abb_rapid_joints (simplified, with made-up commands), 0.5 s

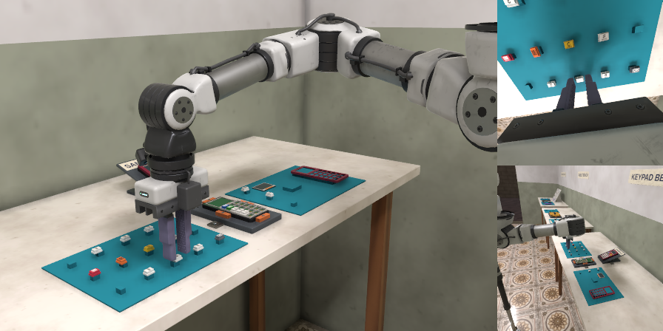R joints 23 101 -99 111 98 -78 85, 636 245 31, 0 0 -100, 3 -100 0, 20. Torso joints 598. Base. Camera 75 740 386, 61 -74 -29, -77 -64 -1
MoveAbsJ [22.7,101.4,-98.6,111.1,97.7,-78.3,84.8], v10, fine, tool0;
g_MoveTo 20.3;
Set_torso [598.2];
Set_base [0.0,0.0,0.0];

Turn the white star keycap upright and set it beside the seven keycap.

MoveAbsJ [22.7,100.9,-99.0,111.1,97.0,-77.9,84.9], v20, fine, tool0;
g_MoveTo 10.3;
